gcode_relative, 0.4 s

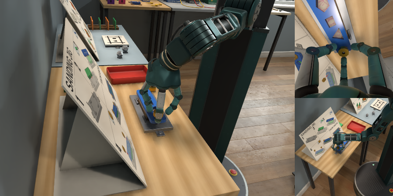R 389 -230 56, 1 0 -100, 40 92 1, 44, tips 0 -30 152, 26 15 152, -26 15 153. Base. Camera 949 -176 432, -85 -14 -51, -21 97 9

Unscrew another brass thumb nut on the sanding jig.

G91 G1 X0.3 Y-0.3 Z0.6 A0.1 B0.2 C-43.6 S41.0
M100 (thumb) 0.0 2.8 0.6
M100 (index) -2.8 -1.9 -0.1
M100 (middle) 3.8 -2.0 -1.1
